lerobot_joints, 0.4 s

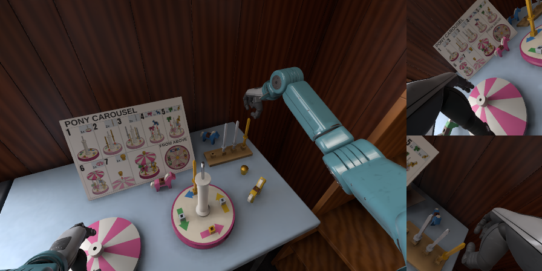R joints 53 39 -18 68 40 -68 2, 641 -434 212, 7 0 -100, 100 -5 7, 14, tips 17 26 106, 17 67 108, 6 44 74. L joints -1 9 -19 137 -7 -92 19, 374 168 122, 0 0 -100, -100 0 0, 96, tips 15 12 123, 21 -106 124, 4 -106 125. Torso joints 334. Base. Head -22 41. Camera 137 -31 638, 70 -28 -66, -37 -93 0
{"right_j1.pos": 52.8, "right_j2.pos": 38.5, "right_j3.pos": -17.5, "right_j4.pos": 68.2, "right_j5.pos": 40.2, "right_j6.pos": -68.1, "right_j7.pos": 2.3, "right_grip.pos": 15, "right_thumb_x.pos": 17.4, "right_thumb_y.pos": 26.2, "right_thumb_z.pos": 106.1, "right_index_x.pos": 17.1, "right_index_y.pos": 67.2, "right_index_z.pos": 108.2, "right_middle_x.pos": 6.4, "right_middle_y.pos": 43.6, "right_middle_z.pos": 73.9, "left_j1.pos": -0.8, "left_j2.pos": 8.8, "left_j3.pos": -18.5, "left_j4.pos": 136.5, "left_j5.pos": -6.7, "left_j6.pos": -92.4, "left_j7.pos": 19.1, "left_grip.pos": 100, "left_thumb_x.pos": 15.2, "left_thumb_y.pos": 12.0, "left_thumb_z.pos": 123.1, "left_index_x.pos": 21.2, "left_index_y.pos": -105.6, "left_index_z.pos": 124.2, "left_middle_x.pos": 4.1, "left_middle_y.pos": -106.2, "left_middle_z.pos": 125.3, "t1.pos": 333.9, "forward.pos": 0.0, "left.pos": 0.0, "turn_left.pos": 0.0, "pan.pos": -21.9, "tilt.pos": 41.4}

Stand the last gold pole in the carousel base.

{"right_j1.pos": 51.4, "right_j2.pos": 37.9, "right_j3.pos": -17.6, "right_j4.pos": 67.5, "right_j5.pos": 39.4, "right_j6.pos": -66.3, "right_j7.pos": 2.7, "right_grip.pos": 15, "right_thumb_x.pos": 17.3, "right_thumb_y.pos": 26.2, "right_thumb_z.pos": 106.1, "right_index_x.pos": 16.9, "right_index_y.pos": 67.2, "right_index_z.pos": 108.1, "right_middle_x.pos": 6.4, "right_middle_y.pos": 43.7, "right_middle_z.pos": 74.1, "left_j1.pos": -0.8, "left_j2.pos": 8.8, "left_j3.pos": -18.5, "left_j4.pos": 136.5, "left_j5.pos": -6.7, "left_j6.pos": -92.4, "left_j7.pos": 19.1, "left_grip.pos": 100, "left_thumb_x.pos": 15.1, "left_thumb_y.pos": 12.0, "left_thumb_z.pos": 123.1, "left_index_x.pos": 21.2, "left_index_y.pos": -105.6, "left_index_z.pos": 124.2, "left_middle_x.pos": 4.1, "left_middle_y.pos": -106.2, "left_middle_z.pos": 125.3, "t1.pos": 333.9, "forward.pos": 0.0, "left.pos": -0.1, "turn_left.pos": 0.0, "pan.pos": -21.8, "tilt.pos": 41.4}
